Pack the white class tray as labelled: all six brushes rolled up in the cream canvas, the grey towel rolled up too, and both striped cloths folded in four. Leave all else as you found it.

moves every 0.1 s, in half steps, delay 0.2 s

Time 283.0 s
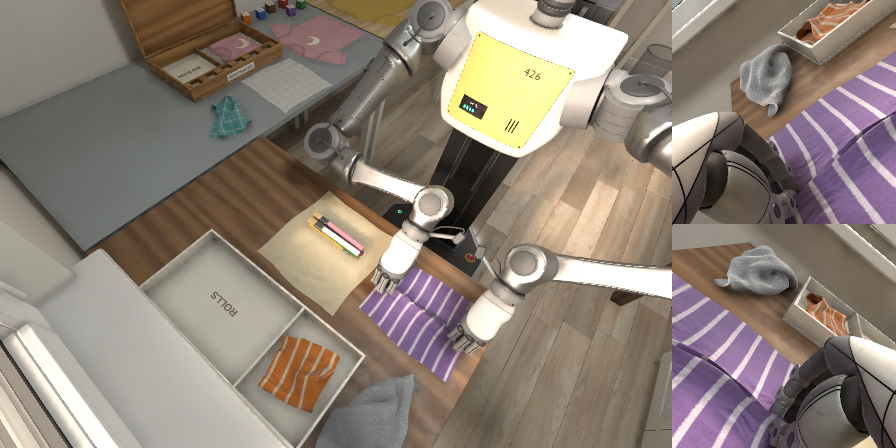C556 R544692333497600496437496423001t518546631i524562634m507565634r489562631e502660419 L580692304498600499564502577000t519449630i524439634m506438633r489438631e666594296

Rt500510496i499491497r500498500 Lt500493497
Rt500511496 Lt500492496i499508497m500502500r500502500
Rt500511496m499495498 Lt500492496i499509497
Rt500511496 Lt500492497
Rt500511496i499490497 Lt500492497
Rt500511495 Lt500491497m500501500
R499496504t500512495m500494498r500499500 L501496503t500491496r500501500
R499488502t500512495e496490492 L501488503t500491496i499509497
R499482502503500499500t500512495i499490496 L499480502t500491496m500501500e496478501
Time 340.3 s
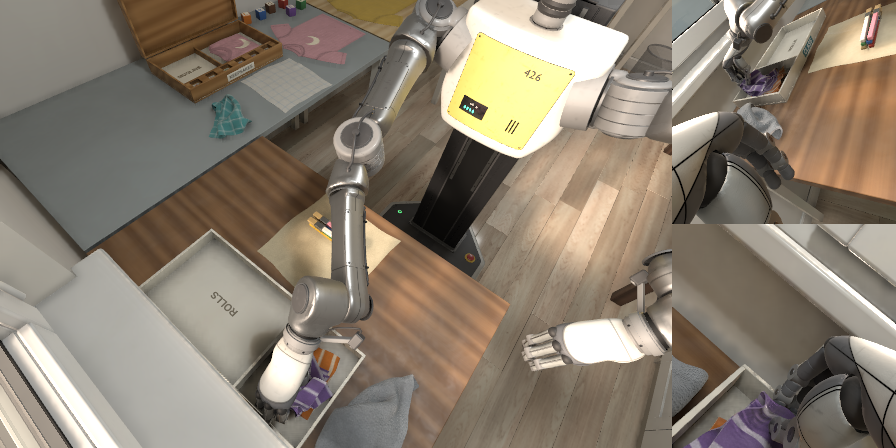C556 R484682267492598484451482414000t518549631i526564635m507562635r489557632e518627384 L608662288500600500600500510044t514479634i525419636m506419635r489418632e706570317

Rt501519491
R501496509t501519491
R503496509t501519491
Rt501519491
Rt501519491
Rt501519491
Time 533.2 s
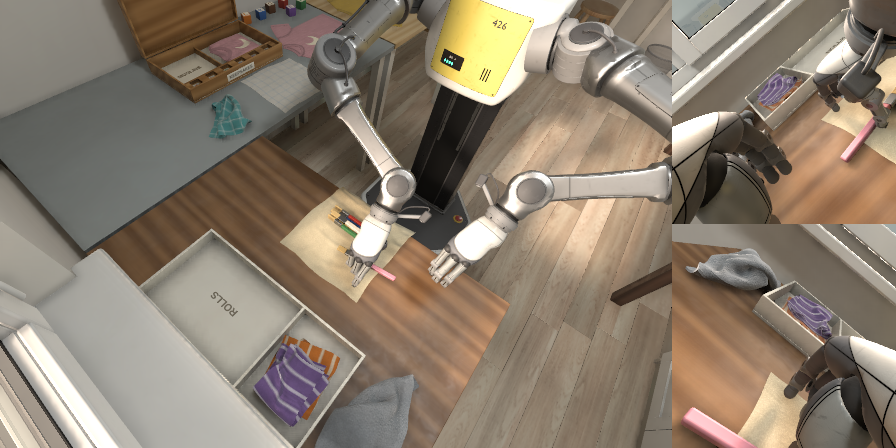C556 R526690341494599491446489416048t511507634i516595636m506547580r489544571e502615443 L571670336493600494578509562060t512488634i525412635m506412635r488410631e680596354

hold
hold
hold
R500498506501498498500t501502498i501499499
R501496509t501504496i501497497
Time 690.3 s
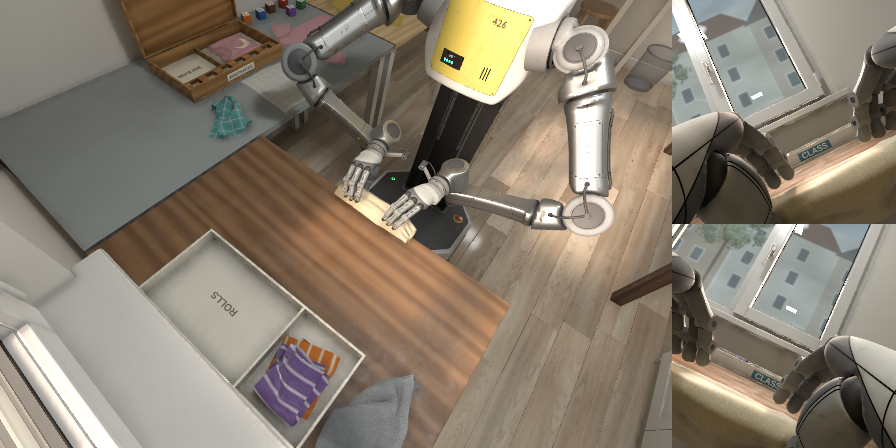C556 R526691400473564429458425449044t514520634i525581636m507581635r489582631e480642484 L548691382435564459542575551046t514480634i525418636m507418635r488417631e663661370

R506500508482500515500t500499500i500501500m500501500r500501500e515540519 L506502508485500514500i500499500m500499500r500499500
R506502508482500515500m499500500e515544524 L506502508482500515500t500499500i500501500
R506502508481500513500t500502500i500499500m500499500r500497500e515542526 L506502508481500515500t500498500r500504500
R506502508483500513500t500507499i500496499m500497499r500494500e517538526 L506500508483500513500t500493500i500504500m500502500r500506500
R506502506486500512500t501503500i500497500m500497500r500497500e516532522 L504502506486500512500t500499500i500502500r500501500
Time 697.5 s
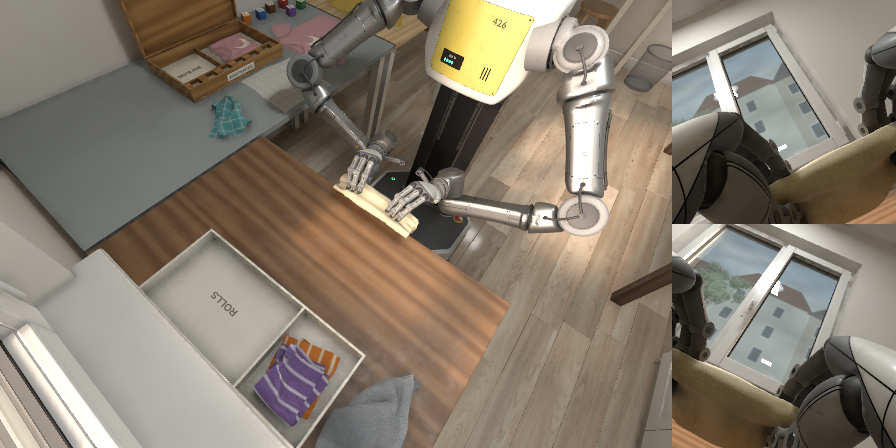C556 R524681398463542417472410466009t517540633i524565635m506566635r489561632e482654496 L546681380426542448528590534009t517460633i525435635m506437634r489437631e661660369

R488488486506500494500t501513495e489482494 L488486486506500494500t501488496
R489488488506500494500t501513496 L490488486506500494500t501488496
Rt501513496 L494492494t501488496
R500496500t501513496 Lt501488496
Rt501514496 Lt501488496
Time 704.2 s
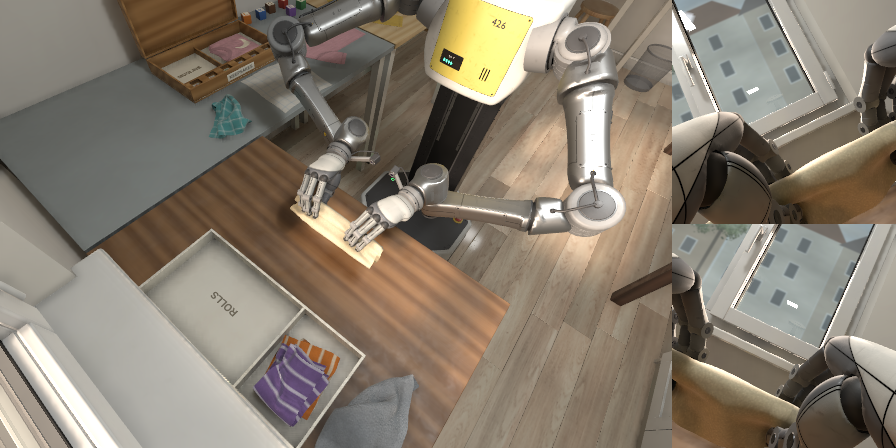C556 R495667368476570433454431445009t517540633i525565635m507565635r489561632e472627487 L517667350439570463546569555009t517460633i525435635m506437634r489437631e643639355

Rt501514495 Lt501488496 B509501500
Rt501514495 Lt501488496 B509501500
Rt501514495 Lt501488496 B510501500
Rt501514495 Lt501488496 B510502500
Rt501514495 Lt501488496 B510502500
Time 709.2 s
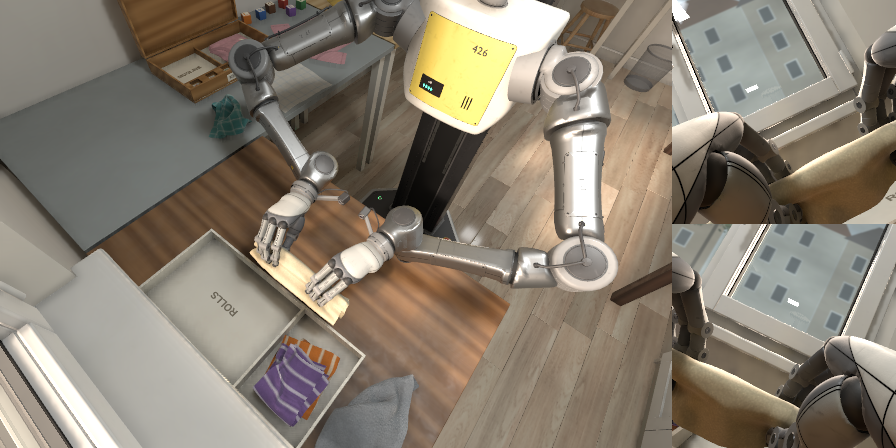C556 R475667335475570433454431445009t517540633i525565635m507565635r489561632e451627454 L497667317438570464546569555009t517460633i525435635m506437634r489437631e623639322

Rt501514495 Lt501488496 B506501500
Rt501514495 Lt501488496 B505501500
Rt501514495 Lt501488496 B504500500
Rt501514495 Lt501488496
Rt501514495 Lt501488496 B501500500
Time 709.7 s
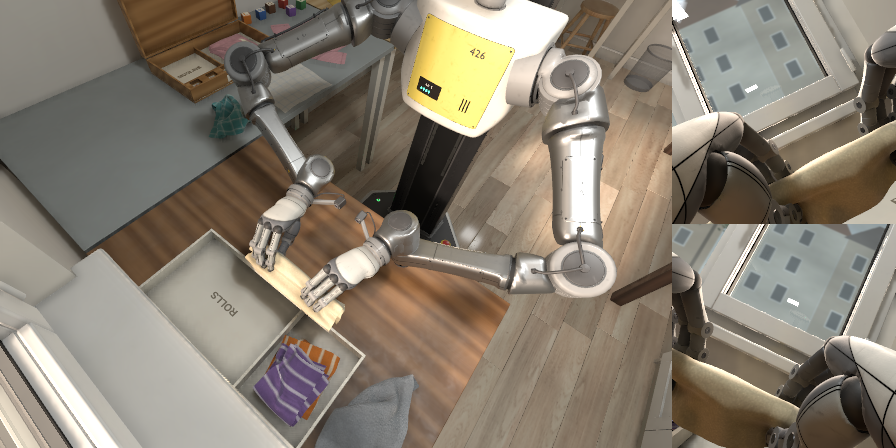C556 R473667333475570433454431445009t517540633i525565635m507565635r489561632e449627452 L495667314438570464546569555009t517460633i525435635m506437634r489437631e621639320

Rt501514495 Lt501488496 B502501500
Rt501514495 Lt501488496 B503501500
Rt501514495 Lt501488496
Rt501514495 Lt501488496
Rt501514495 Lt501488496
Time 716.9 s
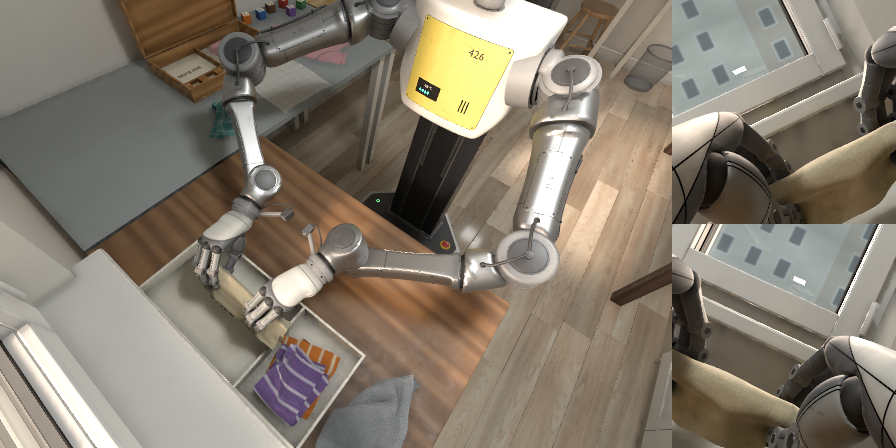C556 R443672324481577439449439439009t517540633i525565635m507565635r489561632e447622452 L465672305444577470551561561009t517461633i525435635m506437634r489437631e593637324

R465502491503500497500t501514495 L467502491503500499500t501488496
R465502491503500497500t501514495e505498485 L467502491503500499500t501488496
R465502491503500499500t501514495e505496485 L465500491503500497500t501488496
R465502491503500499500t501514495e507504485 L465500491503500497500t501488496
R465504493505500497500t501514495e507506483 L467504491503500499500t501488496
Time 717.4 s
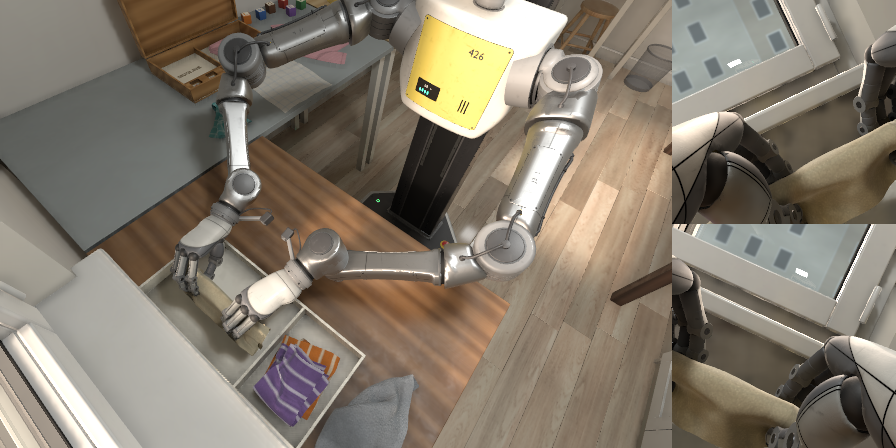C556 R433673321483579441448442437009t517540633i525565635m507565635r489561632e448622450 L455673302446579473553557563009t517461633i525435635m506437634r489437631e583636328

R465502491t501514495e508504482 L467502491503500499500t501488496
R467502491503500497500t501514495 L467502491503500499500t501488496
R477500495t501514495 L477500495503500499500t501488496
R490496497t501514495 Lt501488496
Rt501514495 L502496501t501488496
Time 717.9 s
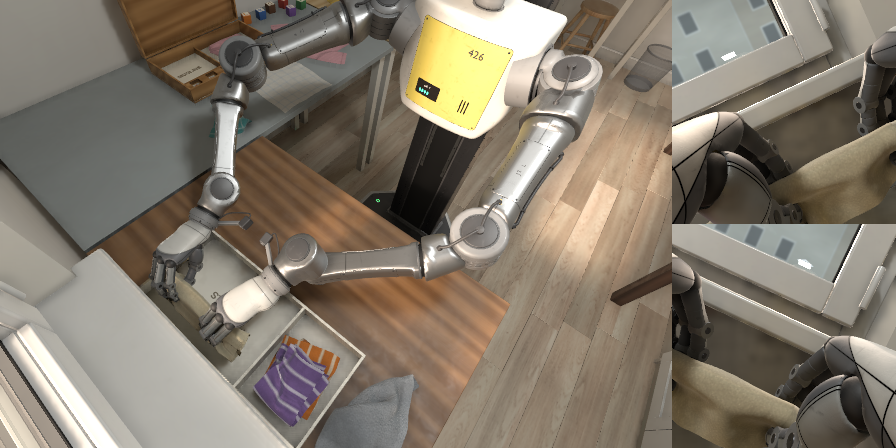C556 R423675318485581444446446435009t517540633i525565635m507565635r489561632e449622447 L445675300448581475554554564009t517461633i525435635m506437634r489437631e573635334

Rt501514495 Lt501488496
Rt501514495 Lt501488496
Rt501514495 Lt501488496
Rt501514495 Lt501488496
Rt501514495 Lt501488496
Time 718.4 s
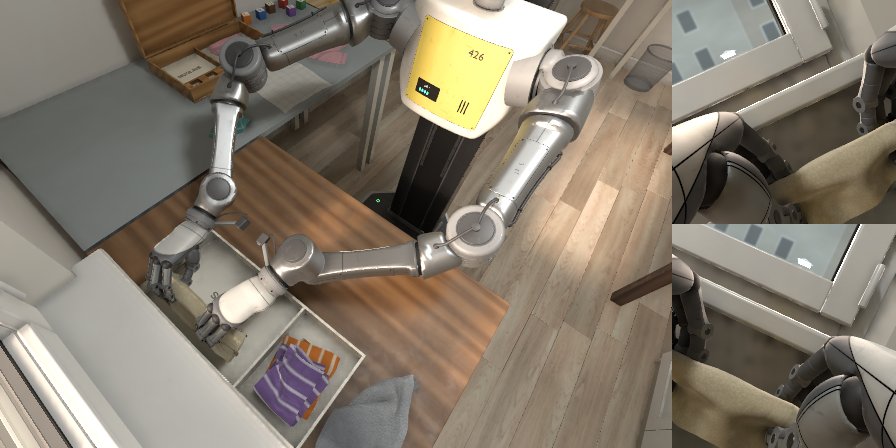C556 R423675318485581444446446435009t517540633i525565635m507565635r489561632e449622447 L445675300448581475554554564009t517461633i525435635m506437634r489437631e573635334

Rt501514495 Lt501488496
Rt501514495 Lt501488496
Rt501514495 Lt501488496
Rt501514495 Lt501488496
Rt501514495 Lt501488496
Rt501514495 Lt501488496
Rt501514495 Lt501488496
Rt501514495 Lt501488496
Rt501514495 Lt501488496
Rt501514495 Lt501488496
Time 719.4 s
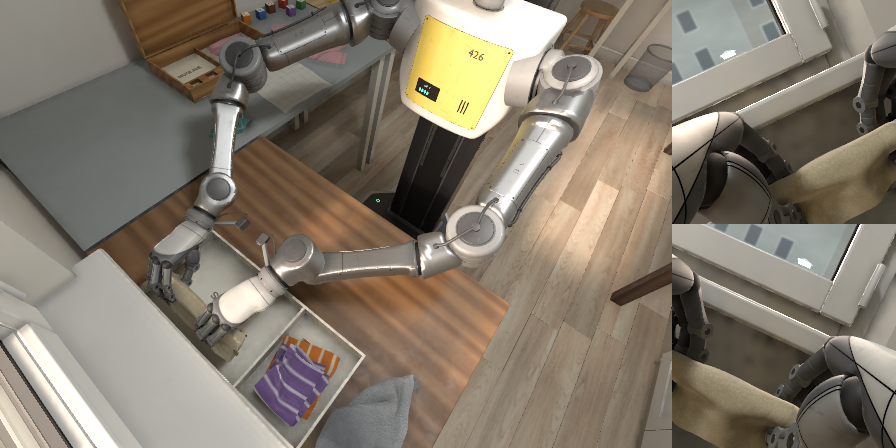C556 R423675318485581444446446435009t517540633i525565635m507565635r489561632e449622447 L445675300448581475554554564009t517460633i525435635m506437634r489437631e573635334

Rt501514495 Lt501488496
Rt501514495 Lt501488496
R504498501t501514495 Lt501488496
R503504499t501514495 L503502499t501488496
R501510496t501514495 L501510496t501488496
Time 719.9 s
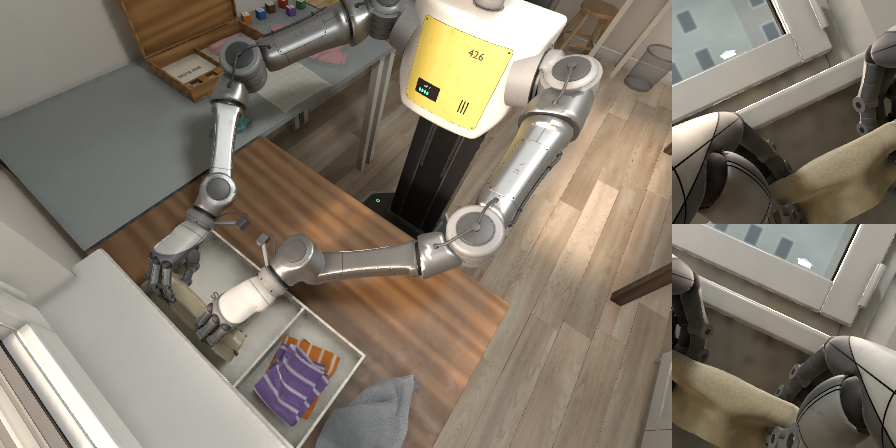C556 R423675318485581444446446435009t517540633i525565635m507565635r489561632e449622447 L445675300448581475554554564009t517461633i525435635m506437634r489437631e573635334

R501514496t501514495 L499516496t501488496
R501516496t501514495 L499516496t501488496
R501514496t501514495 L501514498t501488496
R501512498t501514495 L503512499t501488496
R503510499t501514495 L504510501t501488496e488504511
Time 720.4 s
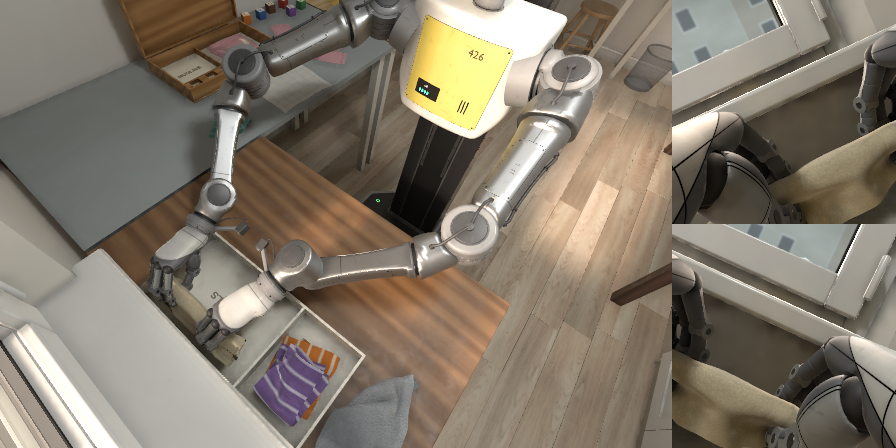C556 R422679317485581444446446435009t517540633i525565635m507565635r489561632e451627446 L444679299448581475554554564008t517460633i525435635m506437634r489437631e571637337

R503510499t501514495 L504510501t501488496
R504508501t501514495 L502508501t501488496
R504508501t501514495 L504510501t501488496
R504508501t501514495 L505508504t501488496
R506508502t501514495 L505508504t501488496
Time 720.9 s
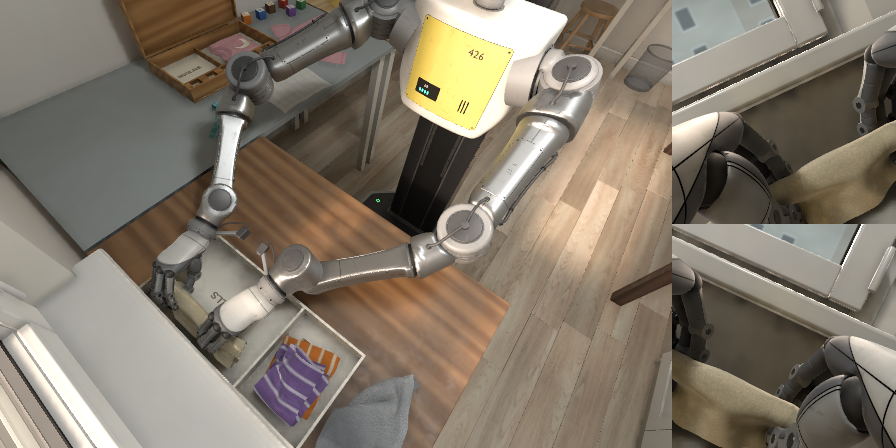C556 R422683317485581444446446435009t517540633i525565635m507565635r489561632e452630445 L444683299448581475554554564008t517460633i525435635m506437634r489437631e571639338

R505508504499500502500t501514495 L505506504t501488496
R505506504t501514495 L505506504497500501500t501488496
R507506504t501514495 L507506504t501488496
R507506504499500502500t501514495 L507506504t501488496
R509506505497500501500t501514495 L508506507499500502500t501488496
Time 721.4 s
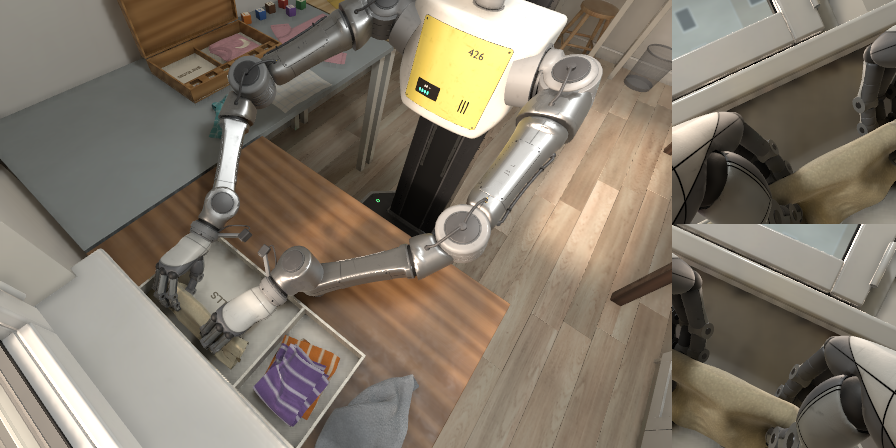C556 R423686317485581444447445436009t517540633i525565635m507565635r489561632e453633446 L445686299447581474554555564008t517460633i525435635m506437634r489437631e571641340

R508506507t501514495 L508506507t501488496
R508504507t501514495e504508499 L508506507499500502500t501488496
R508504507499500502500t501513496e503506497 L510506509t501488496
R510506509t501513496e504510501 L510506509499500502500t501488496
R510506509499500502500t501513496e503512503 L510508509t501488496
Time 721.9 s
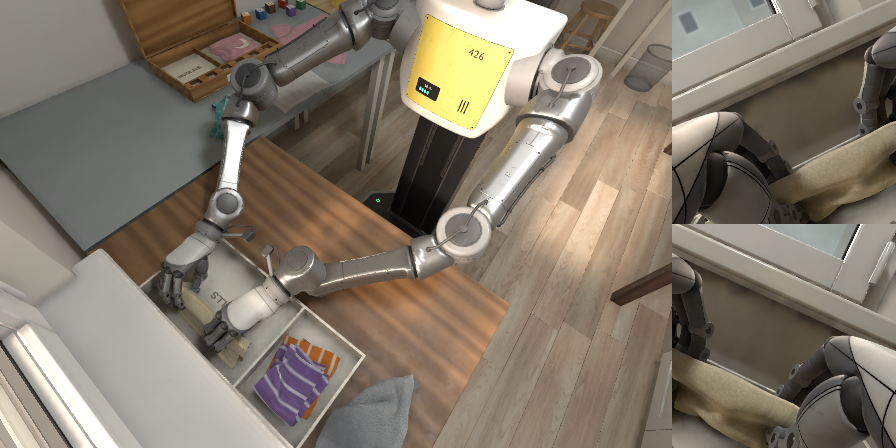C556 R424687319484580442447443437009t517540633i525565635m507565635r489561632e453635447 L446687301446580473553557563008t517460633i525435635m506436634r489436631e572643340

R508504507t501513496e504510501 L508508507500500500500t501488496
Rt501514496e504508495 Lt501488496
R502502501500500500500t501514495 Lt501489496
Rt501514495 Lt501489496
Rt501514495 L504506501t501489496
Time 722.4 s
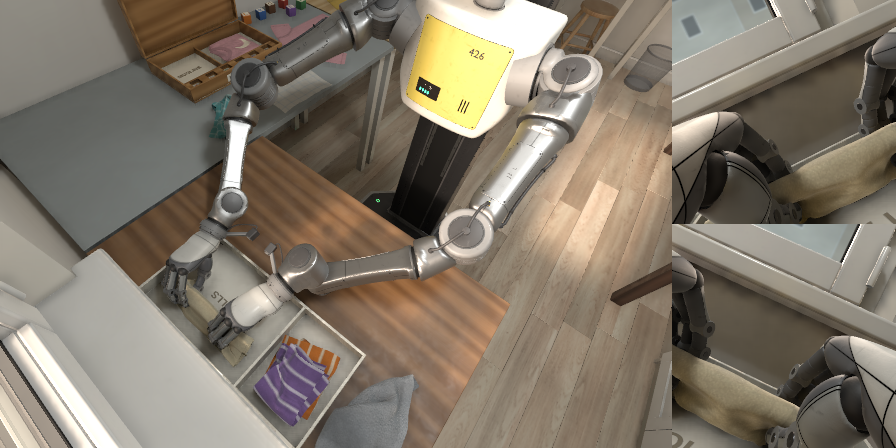C556 R425688320483579442448442437009t517540633i525565635m507566635r489561632e453637449 L447688302446579472552558563009t517460633i525435635m506435634r489436631e573644339

Rt501514495 Lt501489496
Rt501514495 Lt501489496
Rt501514495 Lt501489496
Rt501514495 Lt500489496
Rt501514495 Lt500489496
Rt501514495 Lt500489496
Rt501514495 Lt500489496
Rt501514495 Lt500489496
Rt501514495 Lt500489496
Rt501514495 Lt500489496
Rt501514495 Lt500489496
Rt501514495 Lt500489496
Rt501514495 Lt500489496
Rt501514495 Lt500489496
Rt501514495 Lt500489496
Rt501514495 Lt500489496
Rt501514495 Lt500489496
Rt501514495 Lt500489496
R502502501500500500500t501514495 L504504501499500502500t500489496
R502500501497500501500t501514495 Lt500489496
R502500501497500503500t501514495 L504502501499500502500t500489496
R504500501497500503500t501513495 L504502501497502503500t500489496
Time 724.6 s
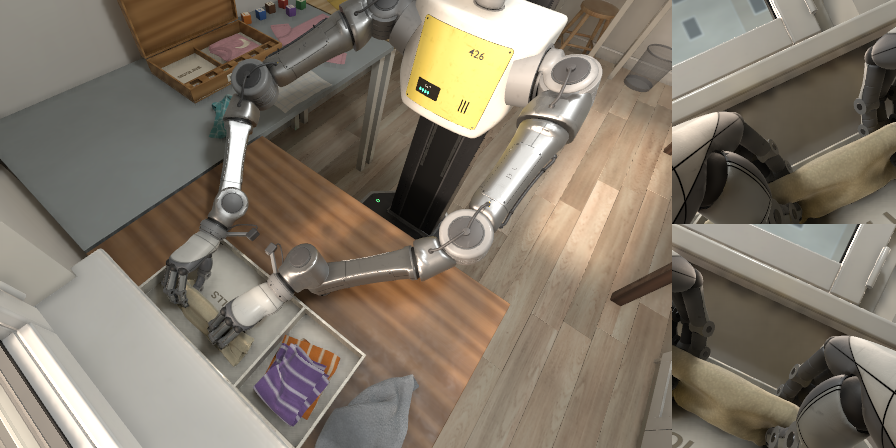C556 R425688320482579441448441438009t517540633i525565635m507566635r489561632e453638449 L447688302445579471552559562008t517459633i525435635m506435634r489436631e574644339

R504498501t501510497i499491498r500499500 L504500501497502503500t500489496
R504496501497500501500t500502499i500497499m500498499r500503500 Lt500490497
R502496501497500503500t499495501i500501500m500501500r500506499 L504498501499500502500t500493498i499506498m500502500r500500499
R502496501t499495501m500501500r500505499 L504498501497500503500t499501500i500501500m500499501r500497500
R504494501497500503500t499492501i500504500m500504500r500506500 L504496501497500503500t499507501i500497500m500495501r500494501
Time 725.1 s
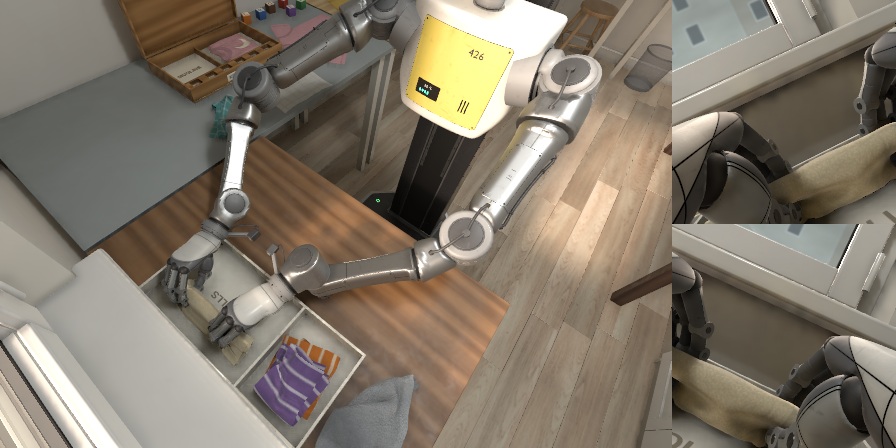C556 R425688320481577439450439439011t517538634i525566636m507566635r489564632e454640450 L447688302443577470551561561008t517460633i524435635m506436634r489437631e574645340

Rt499497500i500501499m500501500r500502500 Lm500496501r500496501
R504494501t499496500i500504500m500503500r500504500 L504494501497500501500t498509501i500494500m500494500r500495500
R504492501497500501500t500499500i500501500m500501500r500501500 Lt499503501i500498501m500498501r500498500
Rt499496500i500504500m500504500r500504500 L506494502499500502500t499504500i500496500m500496500r500495500
R506496502499500502500t500499500i500501500m500501500r500501500 L505494504499500504500t500501500i500499500m500499500r500498500
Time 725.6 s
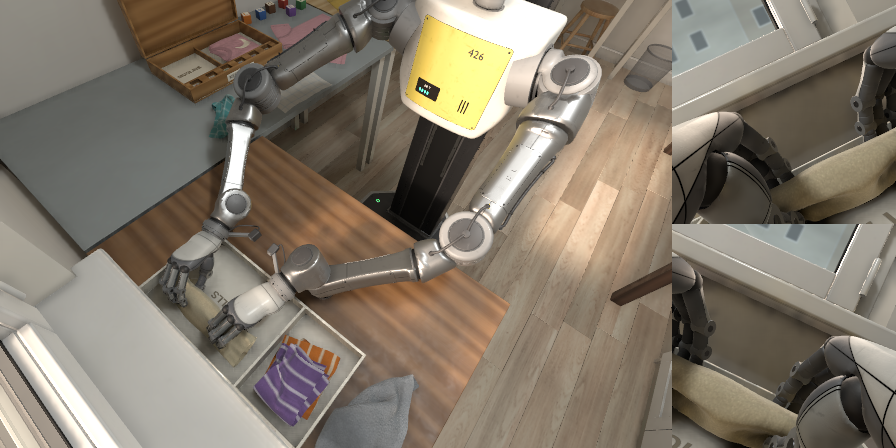C556 R425687320479575437451437441022t515531634i525570635m507570635r489570631e454641451 L447687302442575468550563559024t515470634i525430635m506430635r489430631e575646340

R506492502499500504500t499496500i500504500m500504500r500504500 Lt499504500i500495500m500496500r500495500
R505492504t500499500i500501500m500501500r500501500 L505496504497500501500t500501500i500499500m500499500r500499500
R505494504497500501500t499496500i500504500m500504500r500504500e501500496 L505494504497500501500t499504500i500496500m500496500r500496500
R505494504497500501500t500499500i500501500m500501500r500501500 L505494504t500501500i500499500m500499500r500499500
R505494504497500501500t499496500i500504500m500504500r500504500 L505494504497500503500t499504500i500496500m500496500r500496500e496496501
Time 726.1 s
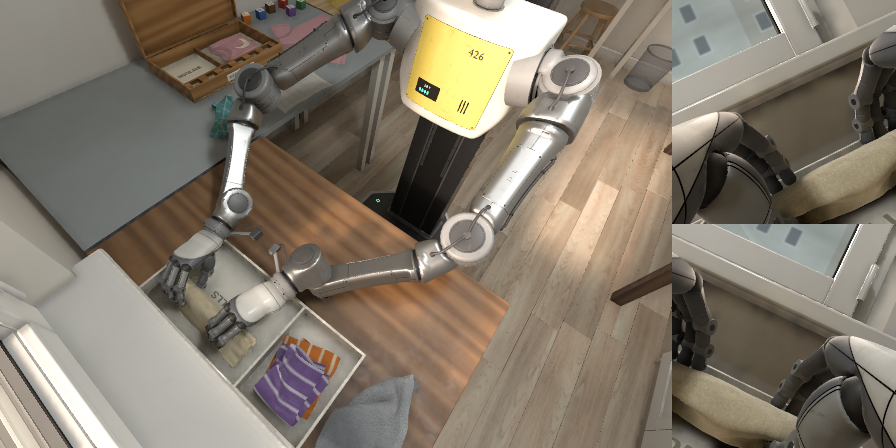C556 R426686321478574436452435442030t515528634i525573635m507573635r489574631e454641451 L447686303441574467549565558031t515473634i525426635m506426635r489425631e575647339

R507494504497500503500t500499500i500501500m500501500r500501500 L507494504t500501500i500499500m500499500r500499500
R506494506494500504500t499496500i500504500m500504500r500504500 L506494506497500503500t499504500i500496500m500496500r500496500
R508494507494500504500t500499500i500501500m500501500r500501500 L508494507494500504500t500501500i500499500m500499500r500499500
R508494507494500504500t499496500i500504500m500504500r500504500 L508494507494500504500t499504500i500496500m500496500r500496500
R510494507t500499500i500501500m500501500r500501500 L510494509496500505500t500501500i500499500m500499500r500499500
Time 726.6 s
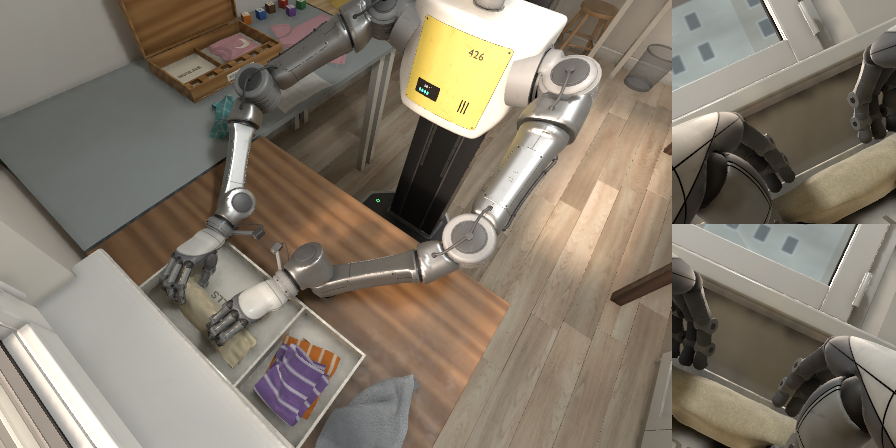C556 R427685322476571433453431444038t514523634i525578635m507578635r489579631e454642453 L448685304439571464547569556040t514477634i525422635m506422635r489421631e576647339

R510494509497500503500t499497500i500504500m500504500r500504500 L510494509496500505500t499503500i500496500m500496500r500497500
R510492509496500505500t500499500i500501500m500501500r500501500 L510492509495500503500t500501500i500499500m500499500r500499500
R510492509497500503500t499496500i500504500m499504500r500503500 L510492507497500503500t499504500i500496500m500496500r500496500
R511492510497500501500t500499500i500501500m499500500r500501500 L510492507t500501500i500499500m500499500r500499500
R511490510t499497500i500504500m500503500r500503500 L511490510t499503500i500497500m500497500r500497500
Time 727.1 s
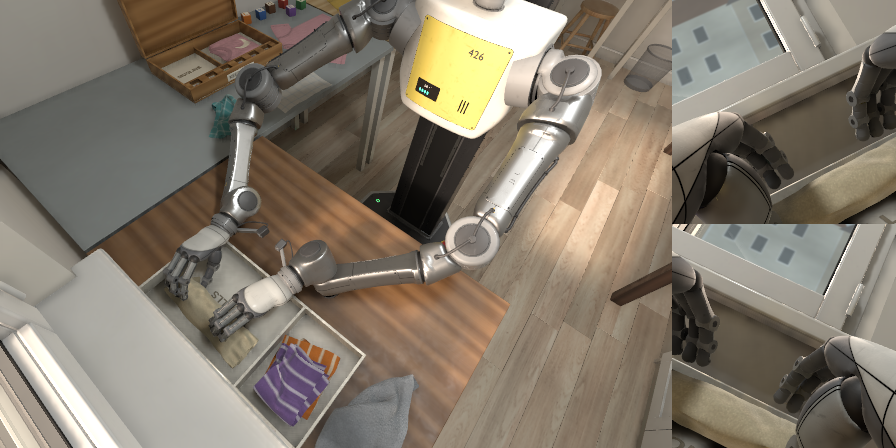C556 R428684324474567431456428447045t514520634i525581635m507581635r489582631e454644456 L450684306437567462544572553046t513480634i525418635m506418635r488417631e579648338

R511488510t500499500i500501500m500501500r500501500 L511488512t500501500i500499500m500499500r500499500
R511482510503498499500t499496500i500504500m500504500r500504500 L511484512501500498500t499504500i500496500m500496500r500496500
R513480513503498497500t499496500i500504500m500505500r500505500 L513480513503500497500t499504500m500496500r500496500
R514476515503500497500m500504500r500504500 L515476513505500497500i500497500
R514476515506500496500t500500499i500499500m501500500r501500500 L514476515506500496500t500500499i501500500m500500499r501500500
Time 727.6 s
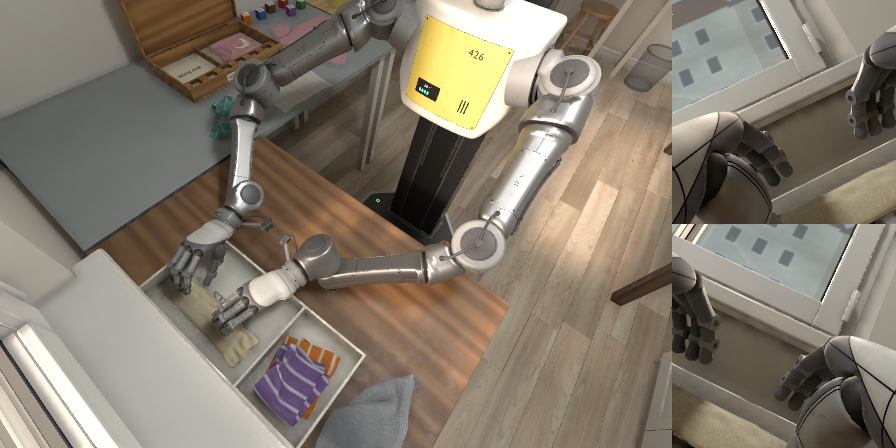C556 R431681327475568431455429446054t513516634i525586635m506586635r488587631e452642459 L452681309437568462545571554055t513485634i525413635m506413636r488413631e582648336

R514472515506500496500t500499499i500501500m500501500r500501500e485468508 L514474515506500496500t500501500i500499500m500499500r500499500
R515472513506500496500t500499500 L514472515506500496500t500501500
R510480509505500497500 L511480512m500499500r500499500
R507492504 L505492504501500498500
hold
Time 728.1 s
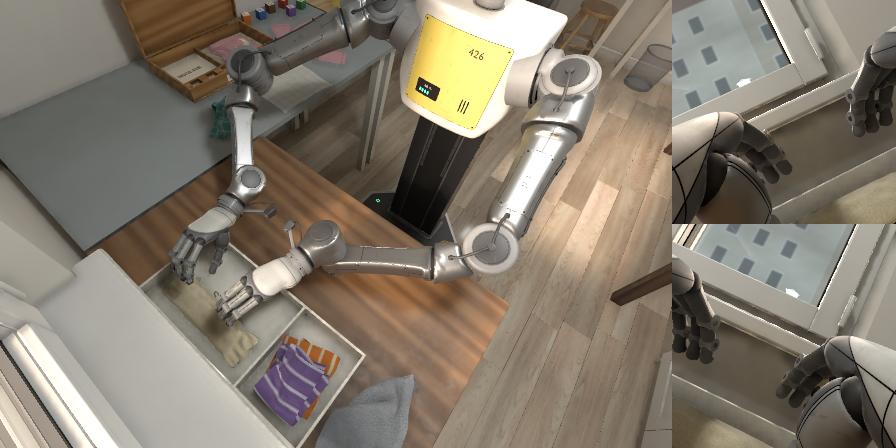C556 R434675331477572435453433442058t513514634i525588635m506588635r489589631e448634463 L456675312440572466547567557059t512487634i525412635m507411635r489411631e585645332

hold
R511482510506502494500 L514482502506500494500e502478486
R520466521514502490500t500499500 L525466506513498487500e509460473
R527460526518500489500 L532458506514496483500
R527464526518500489500 L534464505514496483500
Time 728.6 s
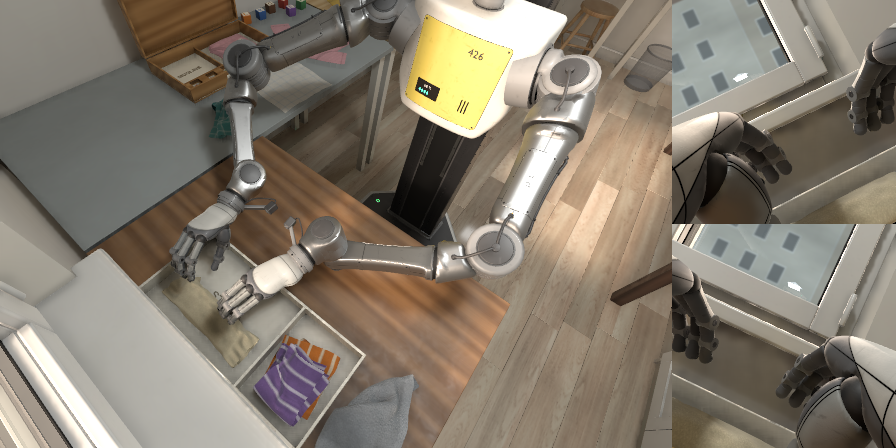C556 R436672333480576439450438440058t513514634i525588635m506589635r488589631e446628464 L458672313444577469550562561059t512487634i525412635m506412635r489411631e586640329

R524466523518502489500 L534466500514498483500
R523470520516502488500 L532470498512498483500
R524470518516502490500 L533470496509498484500
R524472518515502492500 L535472495509498486500
R524474516513500492500e497448491 L534474492508498488500e514460482
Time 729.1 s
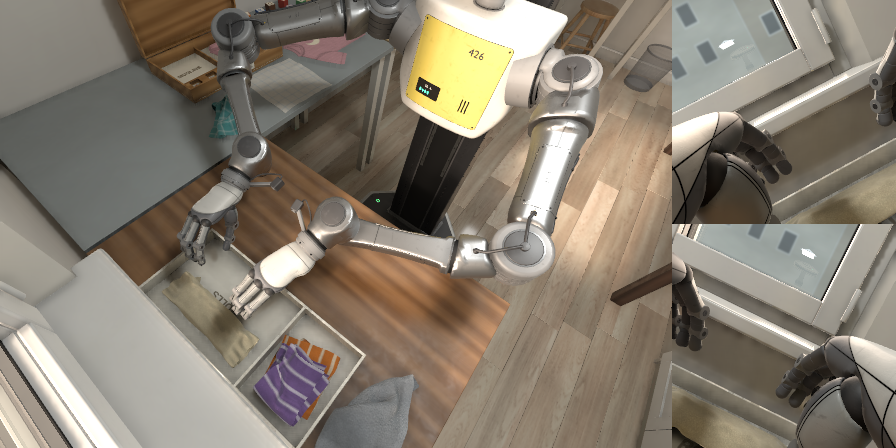C556 R442664339488587452443454432059t512513634i525588635m506589635r488589631e442612465 L467664313457587477557546568059t512487634i525412635m506412635r489411631e591630323

R527478513513500494500 L535476490508498488500
R529478509513502494500 L538476487508498488500
R532478506513502494500 L540478486508498488500
R535478501513500494500 L539478483506498487500
R539478498513500494500 L542478482506498487500
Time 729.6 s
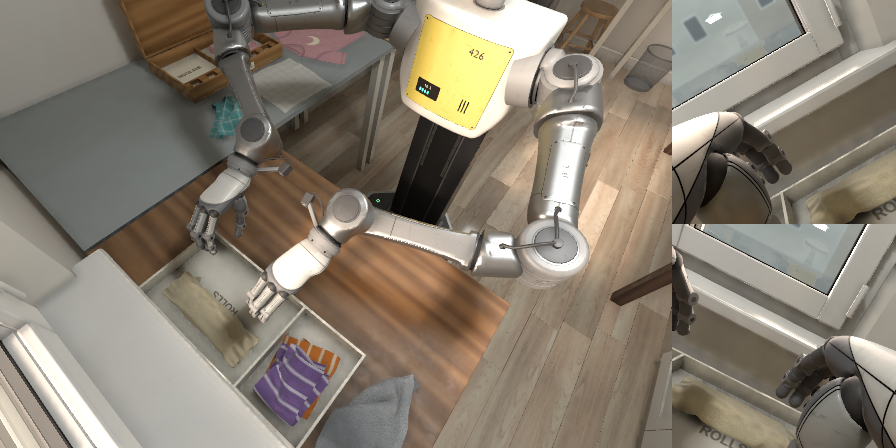C556 R449659343493592462439466428059t512513634i525588635m506589635r488589631e441600464 L477659310467593483560534572059t512487634i525412635m506412635r489411631e597621318

R542478495512500495500 L544480481506498487500
R546480494512500495500 L545480479506498487500e525464487
R547482490512502495500 L546480475506500489500e530462486
R550482487512500495500e514472456 L548482474506500489500
R552482483509500497500e517470453 L551484472506498489500
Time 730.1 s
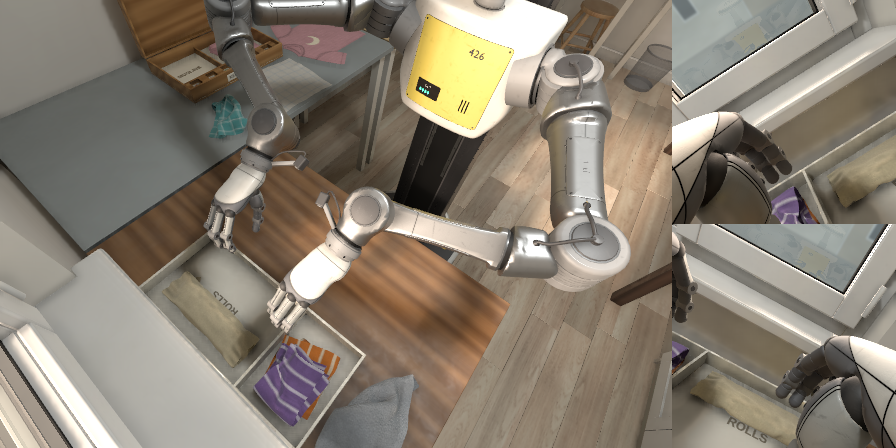C556 R460654341498596472438477425059t512513634i525588635m506589635r488589631e443592456 L489654305478597488562523575059t512487634i525412635m506412635r489411631e605611314

R555482480509500497500e518478451 L550482470504498489500
R555484478509500497500e521484448 L552486469504500489500
R556486476509502497500e524484445 L553488467503500490500
R559488473507502498500e527486443 L553488465502498492500
R560488471507500498500 L554488463502498492500
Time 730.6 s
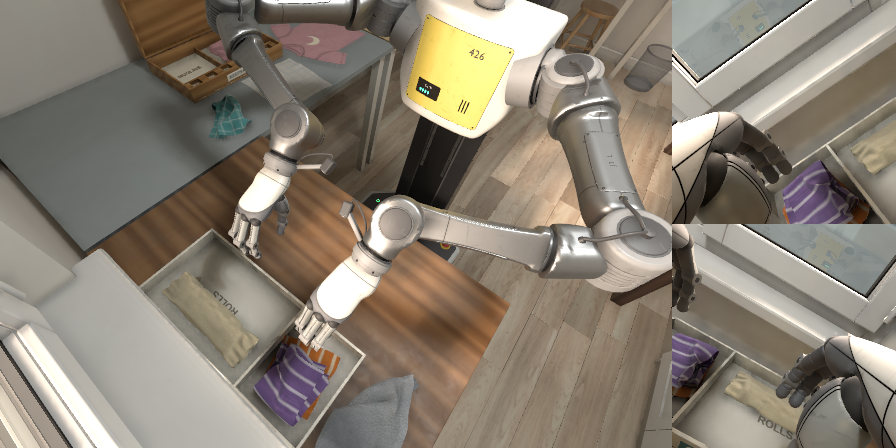C556 R475650336502598481437487424059t512513634i525588635m506589635r488589631e449586443 L503651296488599492564514576059t512487634i525412635m506412635r489411631e615604311

R560492469506500500500 L557490462501500492500
R558492470506500500500 L552492462501500492500
R537494483 L533494477
R512496495
hold
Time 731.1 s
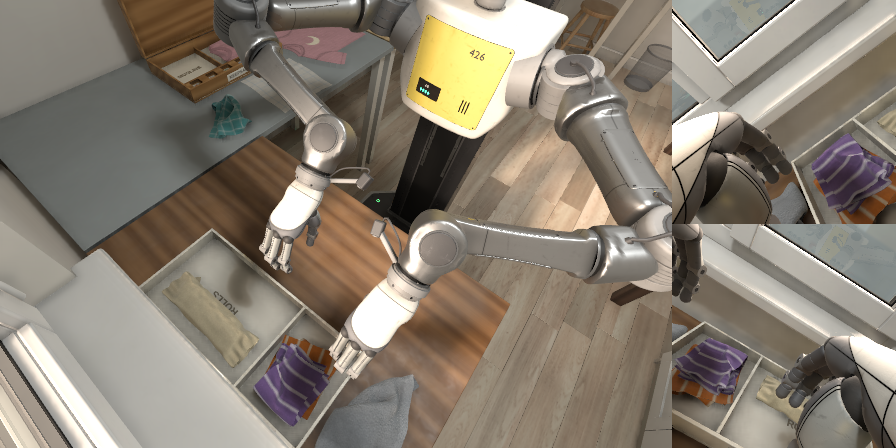C556 R490649328502599487436492423059t512513634i525588635m506589635r488589631e456584430 L516649286494600494564509577059t512487634i525412635m506412635r489411631e626600311

hold
hold
hold
R521500494500496500500 L527502496
R538504485500494500500e521504469 L549506491t500499500i500501500m500501500r500501500
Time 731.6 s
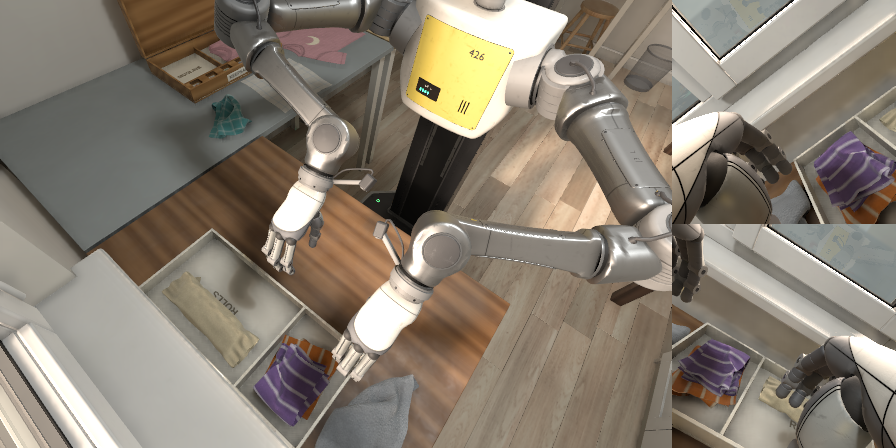C556 R489649328502599487436491423059t512513634i525588635m506589635r488589631e456584430 L516649287494600494564509577059t512487634i525412635m506412635r489411631e626600311

R548504482500494500500e524502466 L561508486t500495499i500502500
R548504482500494500500e524508466 L561508486t500499500i500501500
R543504483500494500500e520510471 L558508489t500497500i500502500m500501500r500501500
R543504483498494499500e522508469 L556506489t500501500i500501500m500501500r500502500
R543504483498492499500 L556508489t500497500i500502500
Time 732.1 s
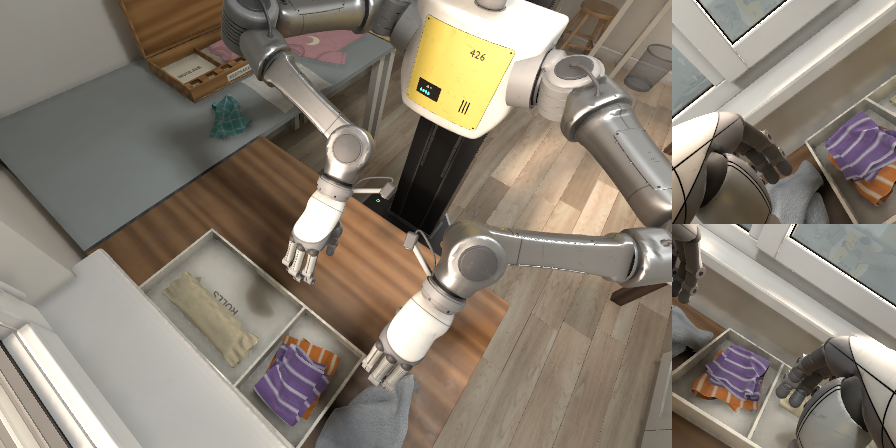C556 R501650323503599488441492420059t512513634i525588635m506589635r488589631e462585422 L531651283494600493564509576055t513484634i525413635m506412635r489412631e641599312

R545504483500492500500 L558508489t500499500i500501500m500501500
R545504483500494500500 L558508489t500497500i500501500r500501500
R543504483498494499500 L559506487t500501500m500501500r500502500
R543506483498494499500 L559508487t500498500i500501500r500501500
R543506483500494500500e530504472 L556508489t500501500m500501500r500501500e540486513
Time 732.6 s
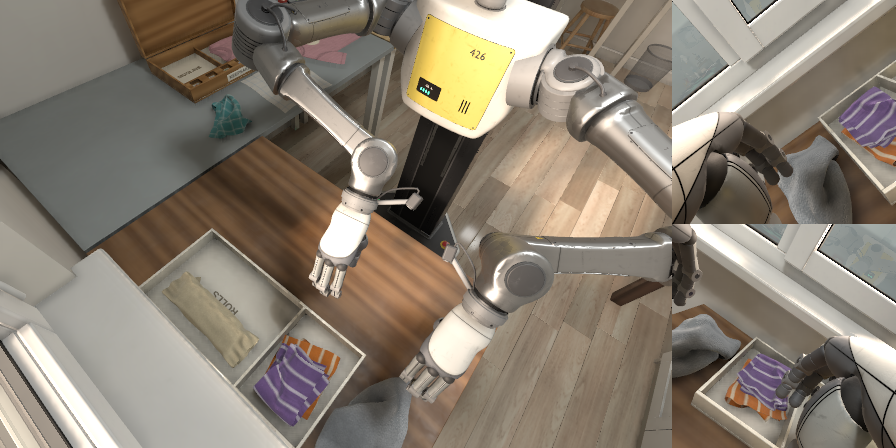C556 R513652318504599487446492416059t512513634i525588635m506589635r488589631e468587414 L547654279494600493564509576051t513482634i525415635m506414635r489414631e655598315

R543504483500492500500 L556506489t500498500i500501500
R540502486 L554506490t500501500m500502500
R525502493498496499500 L533504494
Lt500501500
R497498503500500500500 L499496504
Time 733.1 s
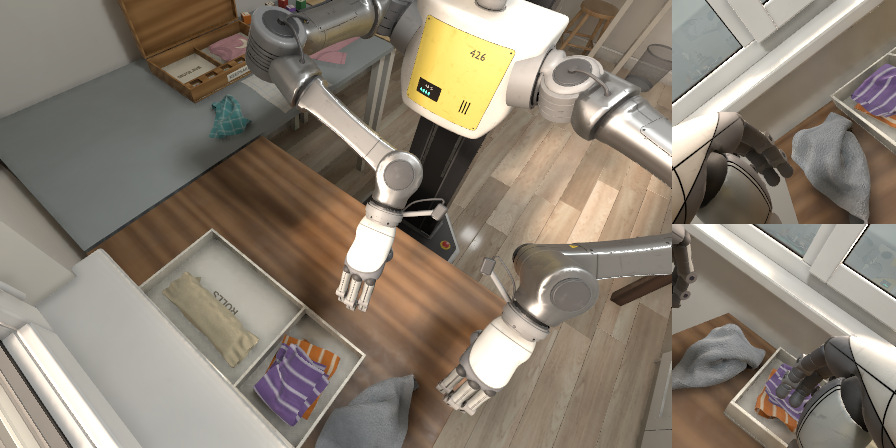C556 R524654313505599488451492413059t512513634i525588635m506589635r488589631e475588408 L561656276494600493564509576050t513482634i525416635m506416635r489415631e666594320

R497498503
hold
L501498503
hold
R497498503
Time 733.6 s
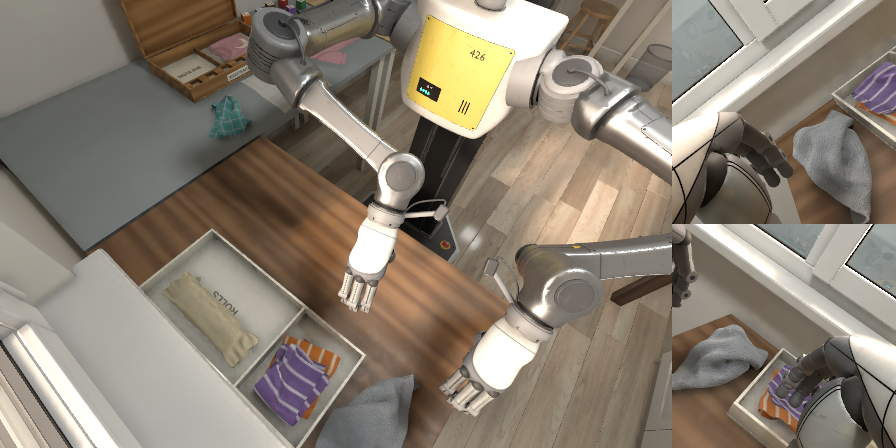C556 R524654313505599488451492413059t512513634i525588635m506589635r488589631e475588408 L561656276494600494564509577050t513482634i525416635m506416635r489415631e667594320

R496498505
hold
hold
hold
L497498503501514498500
L494498504501530498500i500499500m500499500
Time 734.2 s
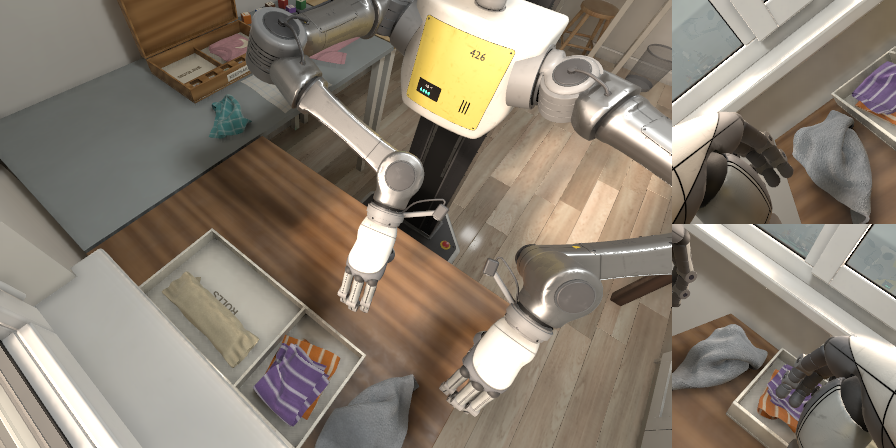C556 R523654313505599488451492413059t512513634i525588635m506589635r488589631e474588408 L561656276494600494564509577050t513482634i525416635m506416635r489415631e666594320

L494498504501536498500
L494500504501536498500t500501500r500499500
L494502504501534498500
L494500504501532498500
L494500504501532498500
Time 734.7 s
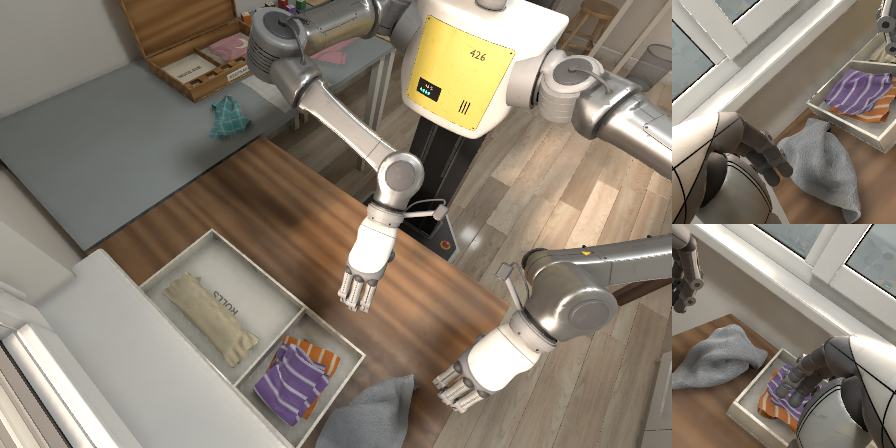C556 R524654313505599488451492413059t512513634i525588635m506589635r488589631e474588408 L559657276495600496583507556051t513483634i525415635m506415635r489415631e666592320

L494504504501532498500t500501500i500499500m500499500
L494504504501532498500
L494504506501530498500r500499500
L492504506501530498500e474498489
L492506504501530498500t500501500
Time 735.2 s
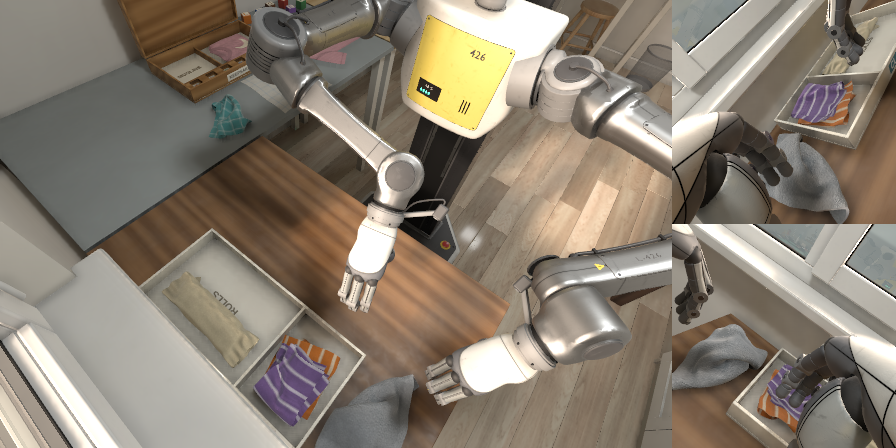C556 R523654313505599488451492413059t512513634i525588635m506589635r488589631e474588408 L558658277495600498596505529053t513484634i525415635m506414635r489414631e663590319

L494506504501528498500
L494508506501526498500i500499500m500499500
L494508506501526498500
L494508504498526499500r500499500
L494510504498526499500
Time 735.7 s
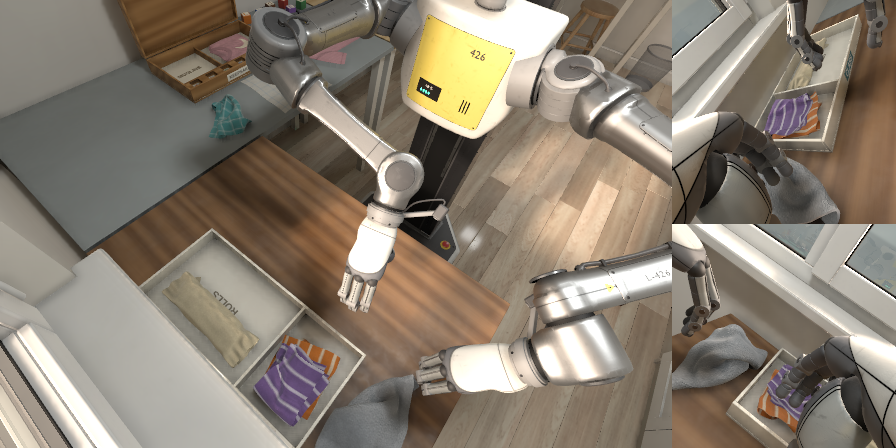C556 R523654313505599488451492413059t512513634i525588635m506589635r488589631e474588408 L556661277496600500600504503054t513484634i525414635m506414635r489414631e658592316

L494510504501524498500
L494510504501524498500
L495510503499522497500t500501500i500499500
L494512504499522497500
L494512504501522498500
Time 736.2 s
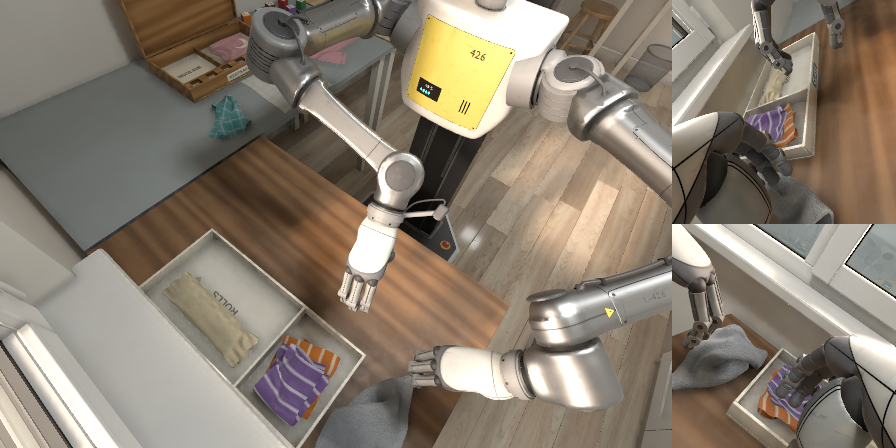C556 R523654313505599488451492413059t512513634i525588635m506589635r488589631e474588408 L555664278497600500598503479055t513484634i525414635m506414635r489413631e652597314

L494512504500520500500
L494512504498518499500m500499500e471510491
L494514504499518497500
L494512504499518497500
L494514504500518500500
